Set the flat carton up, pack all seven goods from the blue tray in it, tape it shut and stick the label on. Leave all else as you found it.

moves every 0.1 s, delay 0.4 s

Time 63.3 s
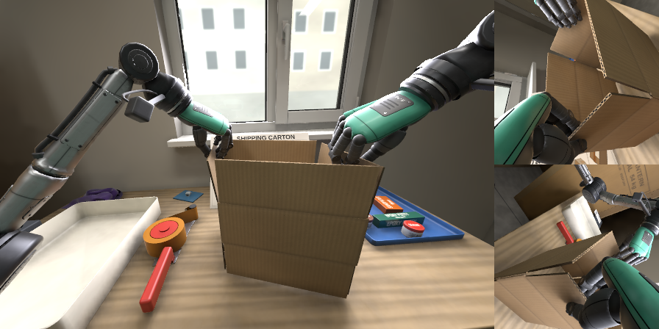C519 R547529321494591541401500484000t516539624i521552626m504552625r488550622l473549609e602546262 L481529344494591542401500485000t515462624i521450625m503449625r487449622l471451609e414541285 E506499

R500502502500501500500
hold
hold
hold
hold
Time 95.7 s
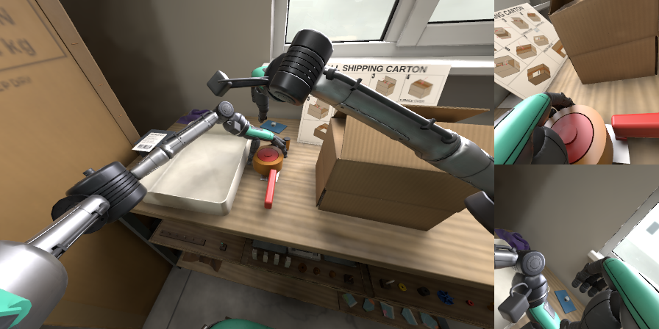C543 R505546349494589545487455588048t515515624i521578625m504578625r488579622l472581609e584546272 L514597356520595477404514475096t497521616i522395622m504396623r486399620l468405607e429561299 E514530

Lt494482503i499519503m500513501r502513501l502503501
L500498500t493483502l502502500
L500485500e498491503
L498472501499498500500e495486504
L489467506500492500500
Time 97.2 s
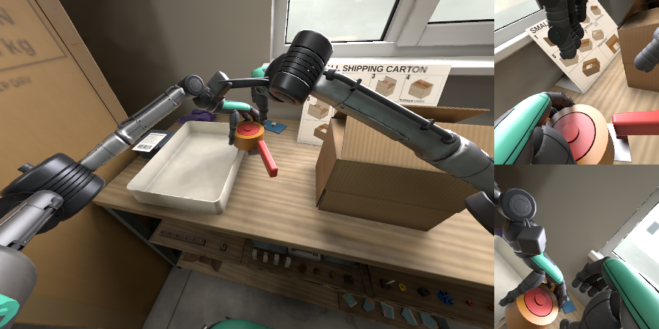C543 R505546349494589545487455588048t515515624i521578625m504578625r488579622l472581609e584546272 L497575367528595488425514436096t499518617i523394622m504396623r487400620l469411609e413553296 E514530

L482485496499475500500
L486488492499475500500
L489491489500475500500
L492494485500475500500
L496497482499475500500
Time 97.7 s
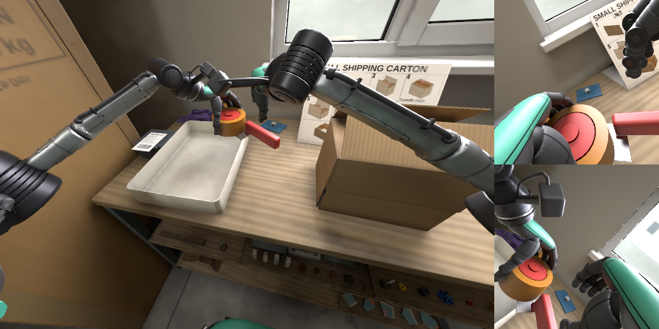C543 R505546349494589545487455588048t515515624i521578625m504578625r488579622l472581609e584546272 L482563369530595503467514407096t499518617i523395622m504396623r487400620l469411609e400545289 E514530

L498499479499475500500
L499501478500475500500
L500501477500476500500
L500501478499479500500e511500509
L500500486499487500500e508498506
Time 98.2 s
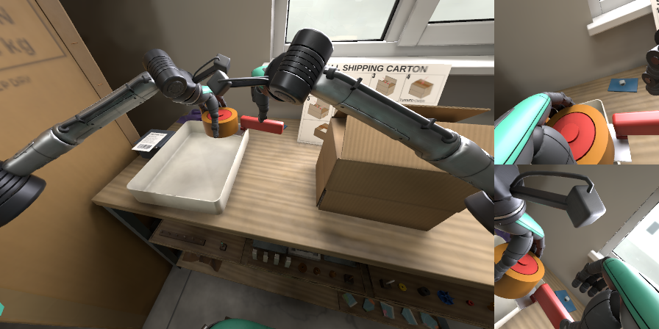C543 R505546349494589545487455588048t515515624i521578625m504578625r488579622l472581609e584546272 L478561363527595515508514401096t499518617i523395622m504396623r487400620l469411609e397544287 E514530

hold
hold
hold
hold
hold
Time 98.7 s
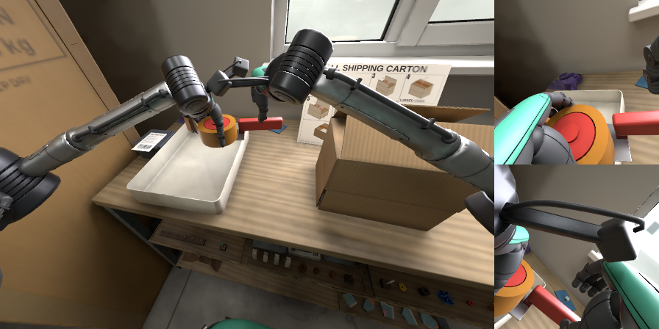C543 R505546349494589545487455588048t515515624i521578625m504578625r488579622l472581609e584546272 L477562354520595524542514410096t499518617i523395622m504396623r487400620l469411609e401545290 E514530

hold
L500498498
hold
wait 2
R500512506
R499524513499500500500
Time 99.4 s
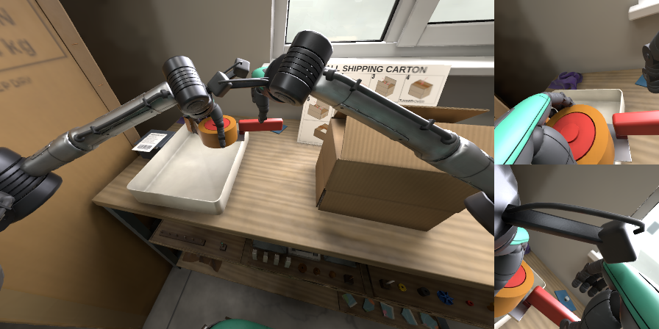C543 R505546350494589545487455588048t515515624i521578625m504578625r488579622l472581609e584546272 L477562354520595523541514410096t499518617i523395622m504396623r487400620l469411609e401545290 E514530

R499530517
R499529516499500500500
R499529515
R499528514
R499528512e496509499
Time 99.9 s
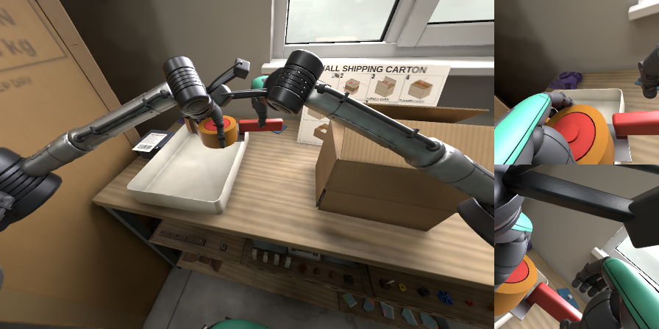C543 R505553353494590544487456589048t515515624i521578625m504578625r488579622l472581609e583548272 L477562354520595523541514410096t499518617i523395622m504396623r487400620l469411609e401545290 E514530

R498526511e497507499
R498523509
R499520507
R499517506
R499516505
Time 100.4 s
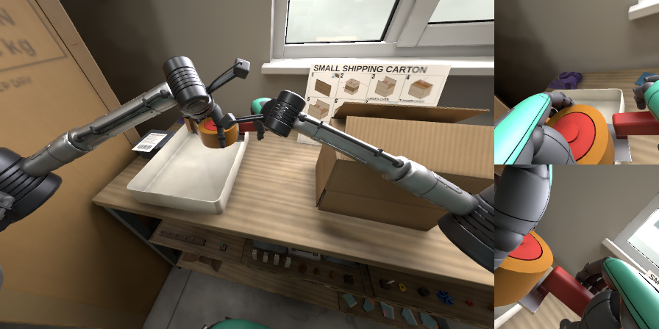C543 R504570362494590543487457589048t515515624i521578625m504578625r488579622l472581609e580555272 L477562354520595523541514410096t499518617i523395622m504396623r487400620l469411609e401545290 E514530

R499510503
hold
hold
hold
hold
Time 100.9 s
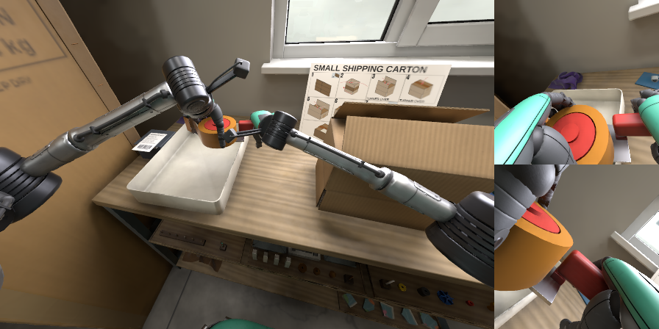C543 R504578365494590543487456589048t515515624i521578625m504578625r488579622l472581609e578558271 L477562354520595523541514410096t499518617i523395622m504396623r487400620l470411609e401545290 E514530

Ri500493500m500493500r500493500l500493500
Ri500492501m499494502r498494502l499488501
Ri500492500m500487496r499487497l499488500
Ri500492500m500487496r500487497l500488499
Rm501488495r501487496l502489498
Rm501488494r501488495l503489498
Rm501489494r501488495l504490497
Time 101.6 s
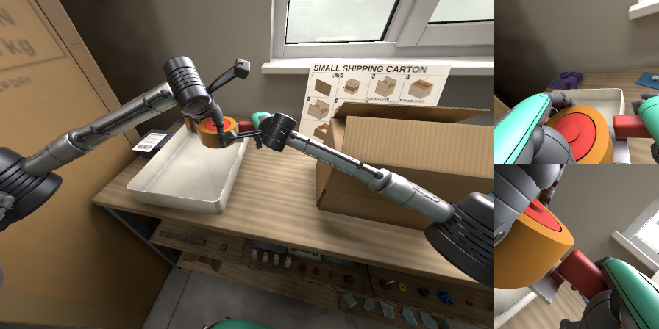C543 R504579365494590543487456589042t515515624i521572626m504573626r487573623l471572610e578559271 L477562354519595523541514410096t499518617i523395622m504396623r487400620l470411609e402545290 E514530

Rm500489493r501489494l504490496
Rm500490493r502489493l504490496
Rm500490492r502490493l503491495
Rm500491492r501490492l503491495
Rm500492491r501491492l503491494
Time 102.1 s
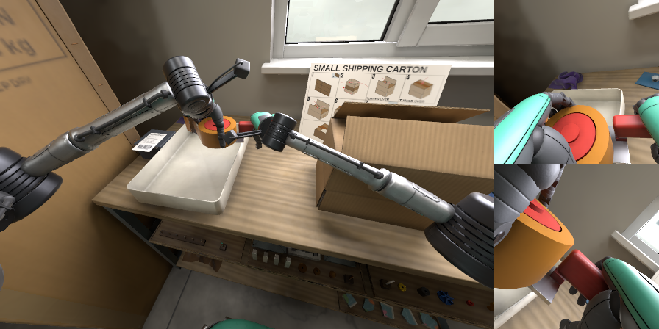C543 R504579365494590543487456589028t515515624i521565626m505551615r488550614l476553606e578559271 L477562354519595523541514410096t499518617i523395622m504396623r487400620l470411609e401545290 E514530

Rt501512500m501494492r501494493l502497496
Rt501515501m501493491r501492491l504492493
Rt503527494m500493490r501493491l504493493
Rt505531488m500494490r501493491l504493493
Rt505530486m500495490r501494490l504494492
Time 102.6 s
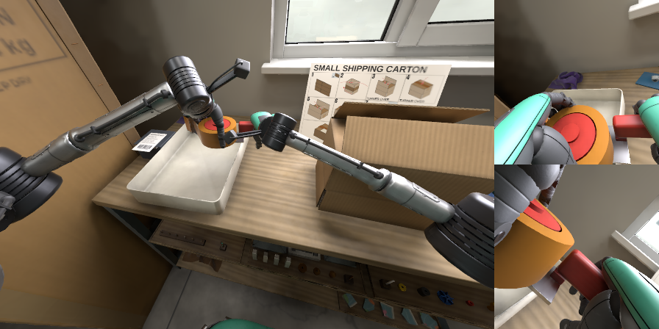C543 R504579365494590543487456589018t515517624i521565626m505536602r490535602l479539598e578559271 L477562354519595523541514410096t499518617i523395622m504396623r487400620l470411609e401545290 E514530

Rt504526484m500496491r501495490l505495492
Rt503521486m500498493r500497492l505495492
Rt503518486m500499494r500499494l505496491
Rt502516488m500500495r500500495l505497492
Rm500500495r499501496
